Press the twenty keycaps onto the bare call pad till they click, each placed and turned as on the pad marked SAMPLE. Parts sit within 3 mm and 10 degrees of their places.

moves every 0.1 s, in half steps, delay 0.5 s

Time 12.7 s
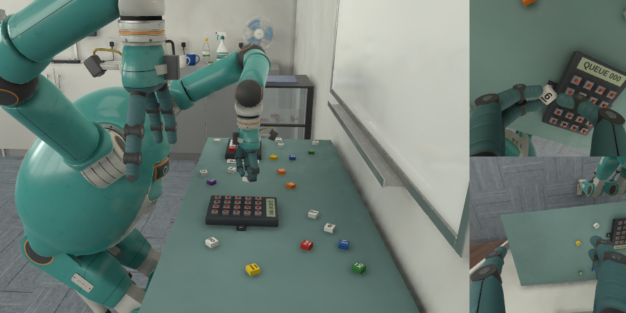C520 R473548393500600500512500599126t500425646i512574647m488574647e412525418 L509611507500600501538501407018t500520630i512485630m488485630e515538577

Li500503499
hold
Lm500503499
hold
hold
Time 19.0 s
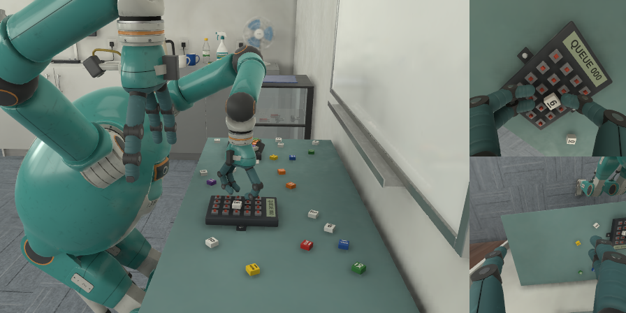C520 R473548393500600501512499599126t500425646i512574647m488574647e412525418 L509614499500600500567500426037t500528630i512474630m488474630e515538575

L560502614500492500500
L557504612502490500500
L554514605502490500500
L549530592502492500500
L538536570502494500500
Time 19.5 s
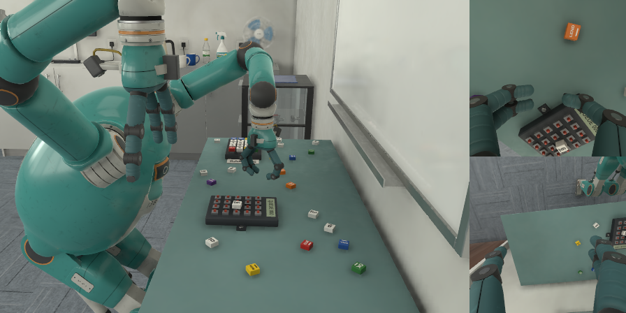C520 R473548393500600501512499599126t500425646i512574647m488574647e412525418 L523614526500600500573500432038t500529630i512473630m488473630e516538599

L523528540
L510516516e497502507
hold
L500500500
hold
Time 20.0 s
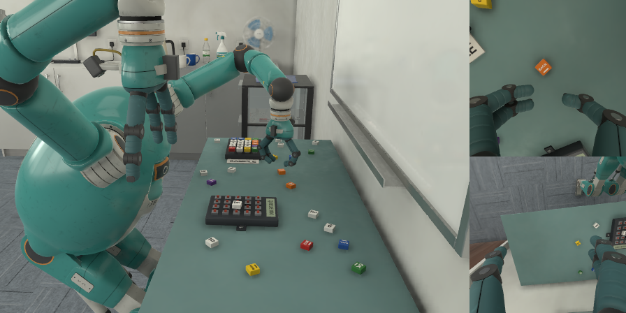C520 R473548393500600501512499599126t500425646i512574647m488574647e412525418 L539618557500600500579500438038t500529630i512473630m488473630e511545626

hold
hold
L500510500t500493499i500505500m500505500
L500520500500498500500
L500520500t500494500i500505500m500505500
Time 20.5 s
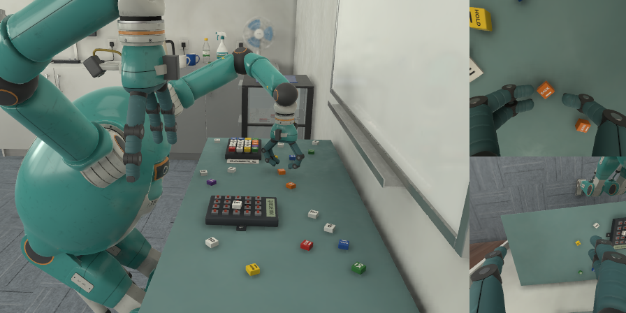C520 R473548393500600500512500599126t500425646i512574647m488574647e412525418 L541621560500600500579500439038t500529630i512473630m488473630e511546627

L500514498i500505500m500505500
L500508498i500505500m500505500
Lt500499500i500505500m500505500
Lt500497500i500505500m500505500
Lt500497500i500505500m500505500
Lt500496500i500505500m500505500
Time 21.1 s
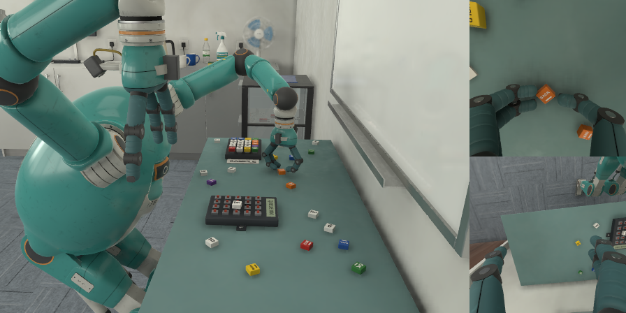C520 R473548393500600500512500599126t500425646i512574647m488574647e412525418 L541625560500600500580500439026t500522629i512478630m488478630e511547627

Lt500498498i500502499m500502499
Lt500493495i500505496m500505496
Lt500489492i500509494m500509494
L500500500t500490494i500509495m500509495
L500490500t500492496i500507497m500507497
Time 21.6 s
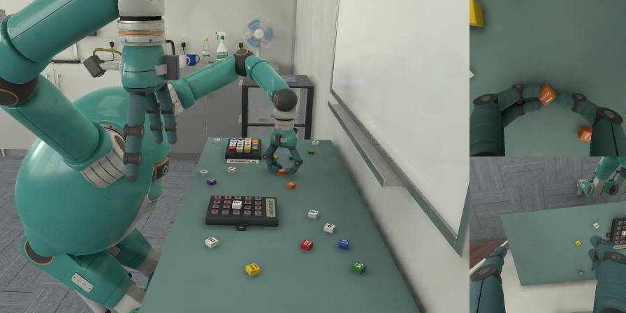C520 R473548393500600500512500599126t500425646i512574647m488574647e412525418 L541625560500600500580500439018t500520630i512484631m488484631e512547627

L499478496500504500500t500493497i500506497m500506497
L492456481500514500500t500494497i500505498
L481438461500528500500t500495497i500504498m500505497
L467442432500548500500i500503498e508470453
L455462405500562500500t500496498m500504498e518474431
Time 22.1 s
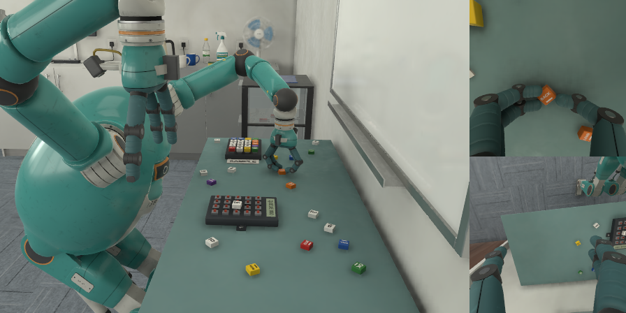C520 R473548393500600500512500599126t500425646i512574647m488574647e412525418 L541625560500600500580500439018t500519629i512485630m488484630e512547627

L448482391500570502500e524486415
L444494385500572502500i500503499e526496404
L442500384500572500500t500497498e523502397
L444500383500572500500e515504392
L444500383500574500500i500502499e509510392
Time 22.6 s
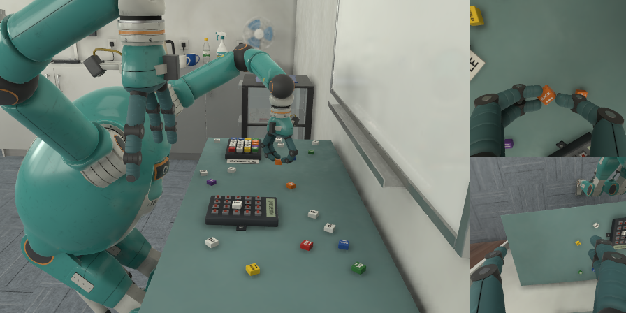C520 R473548393500600500512500599126t500425646i512574647m488574647e412525418 L536613549500600500560500420018t500519629i512485630m488484631e512542621

L444500383498574500500e501512391
L444502385498572500500e492514389
L445500387498570500500e484516391
L449504397498568500500
L457510415500560500500
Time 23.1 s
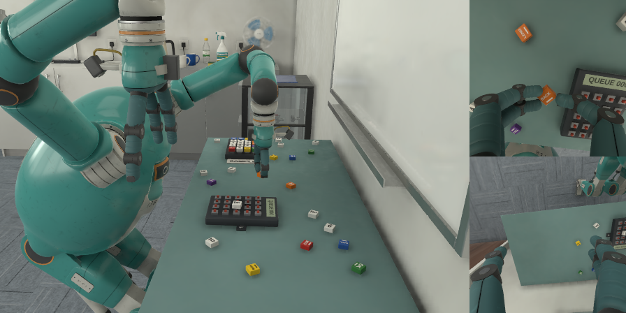C520 R473548393500600500512500599126t500425646i512574647m488574647e412525418 L519611514500600501488501401018t500520629i512485630m488484630e518542588

L474512446500540500500t500495499i500503499m500505498
L488508472498522500500t500496499
L496504491
hold
hold
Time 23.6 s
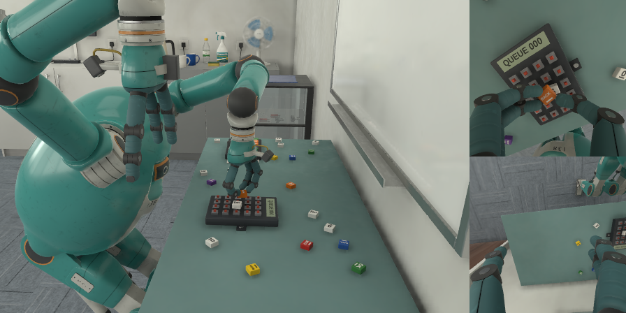C520 R473548393500600500512500599126t500425646i512574647m488574647e412525418 L505612486500600501431500428018t500520629i512485630m488484630e514547560

L500500500
Lt500495498
hold
hold
L502512498
L502524498
